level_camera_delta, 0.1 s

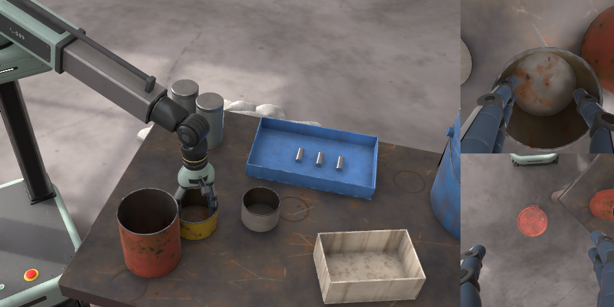R -464 659 603, 0 100 0, 87 0 49, 126, tips 0 -75 146, 12 74 147, -12 74 147. L -55 1035 884, 4 99 -10, -95 0 -32, 75, tips 0 57 151, 12 -34 157, -12 -38 158. Camera 1813, 2 69 73, 100 -3 0

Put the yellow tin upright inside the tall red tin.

R500500500 L499500500500500500536t500521493i500482498m500486498
